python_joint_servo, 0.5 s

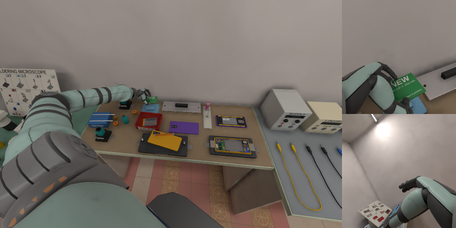R joints -35 14 -3 112 43 52 19, 296 -392 160, 100 5 8, 2 -93 36, 81, tips 13 -10 103, 18 89 104, 3 90 105. L joints 16 77 -37 76 92 -17 45, 492 536 89, 30 -43 -85, -82 -58 0, 32, tips 13 -9 92, 13 -69 92, 5 -37 53. Torso joints 283. Base. Head 37 45. Camera 98 51 658, 50 42 -76, 60 -80 -5
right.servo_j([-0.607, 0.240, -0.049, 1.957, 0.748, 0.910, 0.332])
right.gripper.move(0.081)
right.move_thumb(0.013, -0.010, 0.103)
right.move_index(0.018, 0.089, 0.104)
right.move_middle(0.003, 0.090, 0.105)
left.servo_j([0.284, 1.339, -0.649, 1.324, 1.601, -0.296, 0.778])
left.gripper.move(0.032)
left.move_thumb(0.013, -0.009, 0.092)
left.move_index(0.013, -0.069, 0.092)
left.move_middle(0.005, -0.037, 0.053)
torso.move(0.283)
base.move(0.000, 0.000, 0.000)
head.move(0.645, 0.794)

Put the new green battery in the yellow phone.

left.servo_j([0.217, 1.226, -0.478, 1.687, 0.868, -0.620, 1.597])
left.gripper.move(0.016)
left.move_thumb(0.013, -0.017, 0.090)
left.move_index(0.014, -0.060, 0.090)
head.move(0.644, 0.793)
